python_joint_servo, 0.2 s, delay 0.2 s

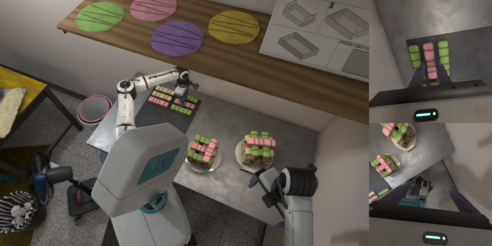R joints 140 36 -100 90 -49 109 -122, 383 -180 412, 0 0 -100, 0 -100 0, 128. L joints 71 74 -77 77 86 -85 -49, 446 542 45, 0 0 -100, -78 -63 0, 36. Torso joints 338. Base. Camera 111 -200 1175, 20 46 -86, 89 -45 -3
right.servo_j([2.443, 0.631, -1.752, 1.577, -0.851, 1.900, -2.137])
right.gripper.move(0.128)
left.servo_j([1.246, 1.299, -1.337, 1.346, 1.507, -1.478, -0.856])
left.gripper.move(0.036)
torso.move(0.338)
base.move(0.000, 0.000, 0.000)

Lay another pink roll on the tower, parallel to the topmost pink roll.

right.servo_j([2.442, 0.628, -1.753, 1.574, -0.852, 1.900, -2.138])
left.servo_j([1.202, 1.289, -1.348, 1.332, 1.504, -1.421, -0.860])
left.gripper.move(0.031)
